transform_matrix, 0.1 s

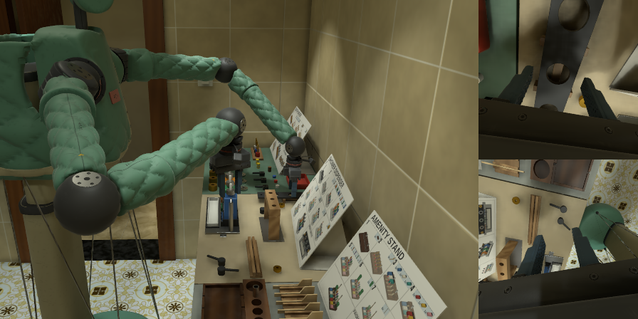R 542 -322 311, 0 0 -100, -90 -43 0, 41. L 834 242 49, 0 0 -100, -2 -100 0, 72. Base. Camera 516 -1446 835, 4 93 -35, 100 -4 1
right matrix: 0.428 -0.904 0.002 0.542 -0.904 -0.428 0.000 -0.322 0.001 -0.002 -1.000 0.311; gripper: 0.041
left matrix: 1.000 -0.018 -0.003 0.834 -0.018 -1.000 0.002 0.242 -0.003 -0.001 -1.000 0.049; gripper: 0.072
base: 0.000 0.000 0.000

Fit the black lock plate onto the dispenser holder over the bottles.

right matrix: 0.428 -0.904 0.003 0.542 -0.904 -0.428 0.000 -0.323 0.002 -0.003 -1.000 0.311
left matrix: 1.000 -0.018 0.004 0.834 -0.018 -1.000 0.001 0.242 0.004 -0.001 -1.000 0.031; gripper: 0.032
